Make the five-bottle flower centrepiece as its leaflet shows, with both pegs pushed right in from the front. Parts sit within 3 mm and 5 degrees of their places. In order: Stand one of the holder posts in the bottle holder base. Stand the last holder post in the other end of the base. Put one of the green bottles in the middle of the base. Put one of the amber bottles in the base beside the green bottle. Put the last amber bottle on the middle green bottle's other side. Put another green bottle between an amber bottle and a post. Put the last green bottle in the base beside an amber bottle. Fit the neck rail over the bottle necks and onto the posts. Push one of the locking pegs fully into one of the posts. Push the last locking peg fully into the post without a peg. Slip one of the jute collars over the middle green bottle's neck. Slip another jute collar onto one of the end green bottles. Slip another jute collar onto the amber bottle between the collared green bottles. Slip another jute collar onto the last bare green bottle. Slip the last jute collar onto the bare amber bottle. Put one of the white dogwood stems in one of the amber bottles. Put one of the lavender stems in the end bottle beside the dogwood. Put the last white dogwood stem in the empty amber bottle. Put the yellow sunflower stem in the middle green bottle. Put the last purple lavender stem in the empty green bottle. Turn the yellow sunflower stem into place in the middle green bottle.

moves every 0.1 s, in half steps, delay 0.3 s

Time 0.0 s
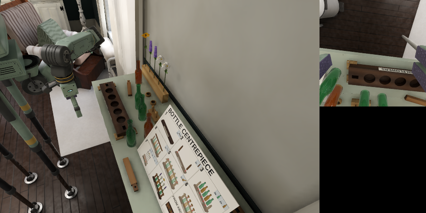C544 R416642393500600500446500584120e418604480

hold
R500494500
R500480500e500482500
R500464500e500464500
R500458500e500456500
R500464500e500460500
R500476500e500474500
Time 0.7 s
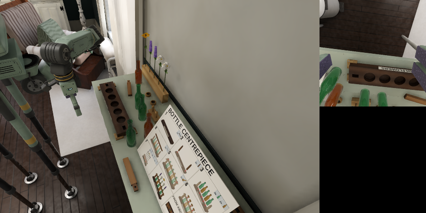C544 R416640393500600500446500584120e418603480

Re500490500
hold
hold
hold
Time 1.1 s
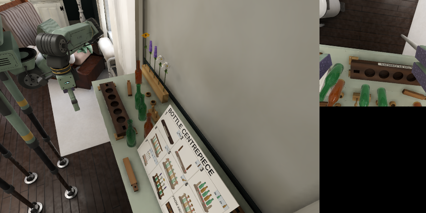C544 R416632393500600500446500584120e418595480

hold
R500500500
R498502500498498504500
R494504502493496508500e491502515
R490506501491492511500e484498525
R484508501487490515500e478500531
R482508499483488519500e475506536
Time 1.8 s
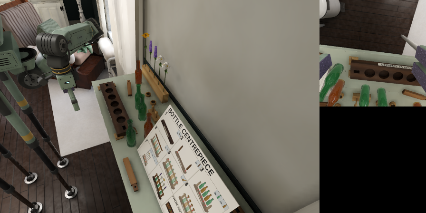C544 R416633393499600499446500584120e418595480

R480506499480484523500e469506544
R480502497476478526500e460504549
R480496493472474528500e452506555
R483488491468470530500e446510558
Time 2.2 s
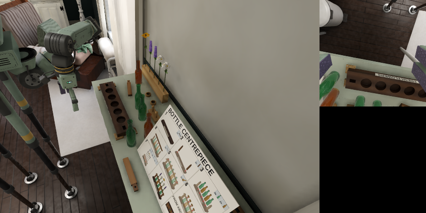C544 R413634393489599490440502580120e414595487

R489480487462464531500e436510560
R499472486460460533500e428508561
R513462487456454533500e422512559
R527452490452448533500e412514558
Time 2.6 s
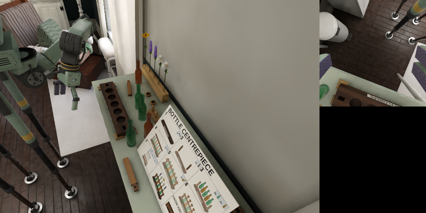C544 R408633391474591468426503567120e404596497

R544442499450442533500e402514555
R563436512450436531500e396514549
R582434530450430529500e391514543
R597434551448426526500e385514536
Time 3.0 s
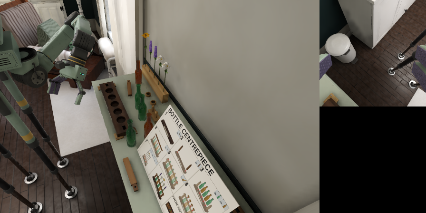C544 R410626388472569433408500539120e388598509

R607438576448422526500e382514528
R611446602450420525500e380514518
R611456630452416525500e379514508
R601470655456414523500e380516500
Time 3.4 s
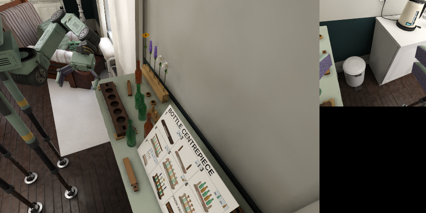C544 R427612394502535407401485492120e365600518

R584486674458416523500e382512490
R565502687460418523500e387510482
R543518691464420522500e395510477
R519530694466424522500
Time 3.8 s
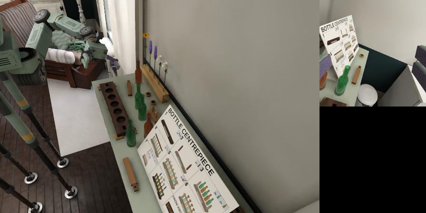C544 R449603420553509416425458448120e341602520

R497540688468428522500
R478548677470432522500
R463554658474438522500e425504461
R450556641477442520500
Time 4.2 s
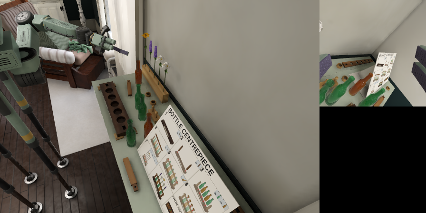C544 R459605455587503452465435433120e318604515

R446554619479450519500
R443550600481456517500e452502467
R448542579483464515500e462502473
R456536559487472511500
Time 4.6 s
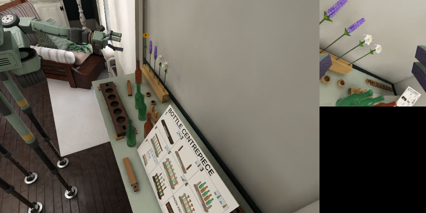C544 R452617495599514500511418444120e302606507

R465528542491480509500
R474520526494486506500
R487510513
R498502504500498502500
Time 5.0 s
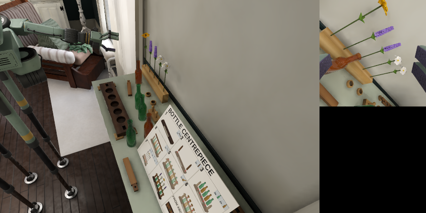C544 R441626513594525524533414461120e293607501

hold
hold
R500500500
R506504494500500500460
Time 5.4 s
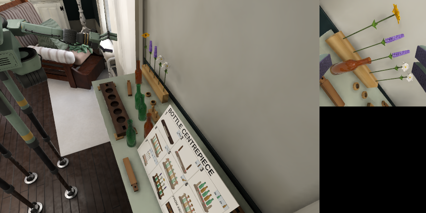C544 R437629517592528529537414465120e291607499

R519512481500500500460
R535522464498500502460
R550534447496500506460
R554540442491498515460
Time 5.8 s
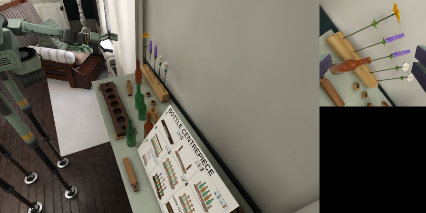C544 R438629516591529529538414465117e292606500

R548540449482496531460e594434533
R537536458475494540460e595418517
R528534466475492544460e589446520
R524536472475492546468e596478527
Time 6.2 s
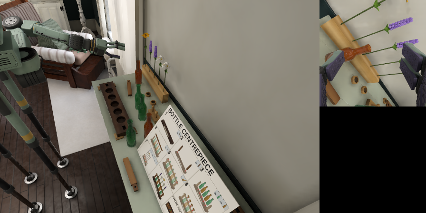C544 R448637505589537528545416470084e304610510

R520536475475492546500e598504531
R516536477475492546500e602522533
R514538479477490546500e606534531
R511542481477488546500e607528521
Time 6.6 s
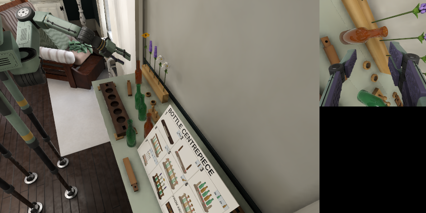C544 R454644499570568522571431488048e324598515

R509546483479488549500
R507546486481488549500
R507550488483486549500
R505560490485486545500
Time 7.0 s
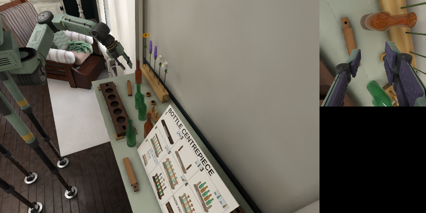C544 R457651495545588514589454502039e346604521

R503574492487490537500e573522493
R500582496490492525500e548528497
R500578498
R500564500
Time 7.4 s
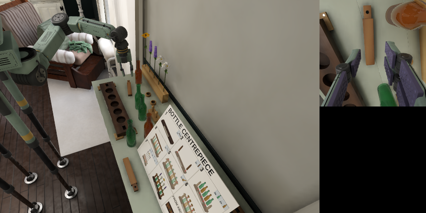C544 R458662492512599504598488515039e366605520

R500548500
R500530500
R500514500
hold
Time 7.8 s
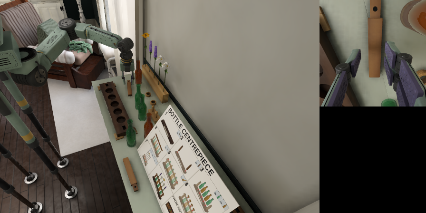C544 R458679491500600500598500519039e373611520

hold
hold
R504516504
R508532507500498502500e512510499
R506534504
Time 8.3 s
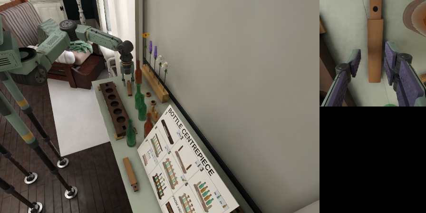C544 R458682491500600500598500519039e373614521

R502524502500500500479
R500516500
R500508500
hold
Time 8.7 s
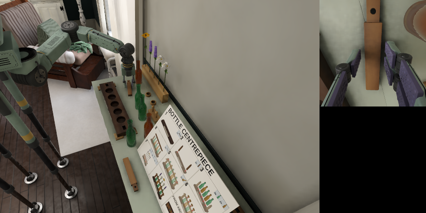C544 R459687492499600499598501520039e374615521

hold
R500482502502504496500
R497462508505508492500
R492448526511518481490
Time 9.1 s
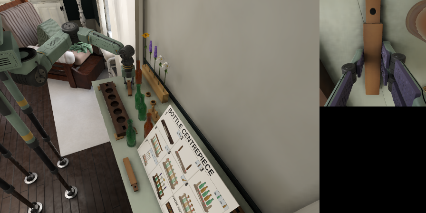C544 R459689492500600500598500519026e374617521

R487448541516528471500e425474509
R486452551523534463500e403478509
R486460551527538462500e399492507
R486466551531538462500e393502505
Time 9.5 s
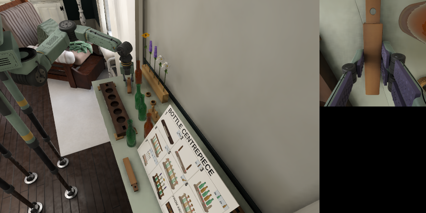C544 R458683495506600503599493513025e369614522

R486468551535538464500
R487468549539536465500
R487470545541534465500
R487470545542532467500
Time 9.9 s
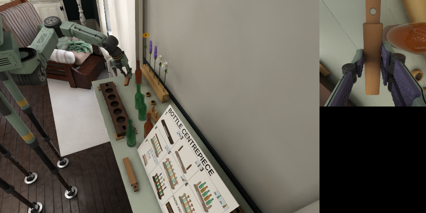C544 R456674505535592516593468483025e348611524

R487472543544530469500
R489472545548526469500
R491470547550524469500
R495470550552520470500
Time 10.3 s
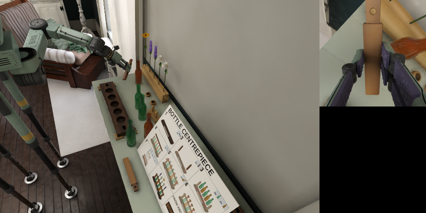C544 R453668514559576527577457454025e328616522

R498468552554518470500
R506470551552514472500
R514472553550510473500
R526476552548508477500
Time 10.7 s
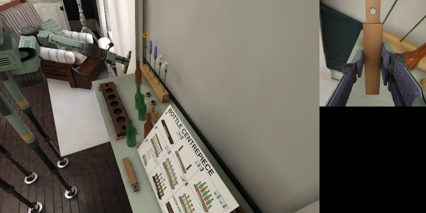C544 R451661525581545537554466423025e312628518

R535484547544504479500
R536490535531502484500
R531496522521500489500
R517498511
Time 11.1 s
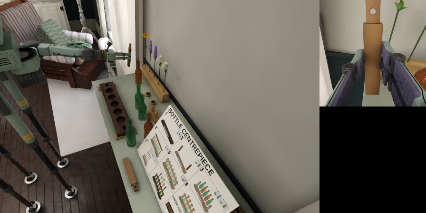C544 R453656535590518541543485411025e308647515

hold
hold
hold
B497499500
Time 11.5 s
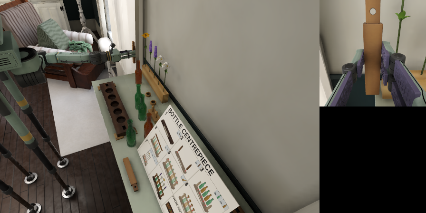C544 R460654541591501541541500409025e314660515

B489496500
B478491500
B466486499
B455483499
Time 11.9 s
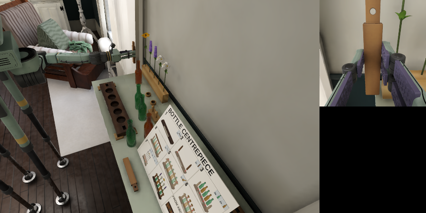C544 R460654541591501541541500409025e314660514

B447480499
B442478500
B440476500
B440476499
